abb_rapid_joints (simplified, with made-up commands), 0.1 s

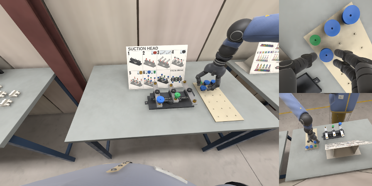R joints 121 49 -129 110 -70 13 -99, 720 -370 58, 0 -1 -100, -42 -91 1, 44, tips 0 -34 176, 15 32 178, -15 32 178. Torso joints 615. Base. Camera 133 5 577, 65 11 -76, 16 -99 -1
MoveAbsJ [121.2,49.2,-129.1,109.6,-70.2,13.4,-99.1], v10, fine, tool0;
g_MoveTo 43.8;
Set_thumb [0.0,-34.0,176.5];
Set_index [15.2,32.4,177.7];
Set_middle [-15.2,32.1,177.5];
Set_torso [614.6];
Set_base [0.0,0.0,0.0];

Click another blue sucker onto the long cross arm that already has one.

MoveAbsJ [120.4,49.2,-129.2,109.7,-69.7,12.6,-99.0], v80, fine, tool0;
g_MoveTo 44.0;
Set_thumb [0.0,-34.7,175.7];
Set_index [15.2,32.8,177.6];
Set_middle [-15.2,32.8,177.5];
Set_base [-0.1,0.0,0.0];
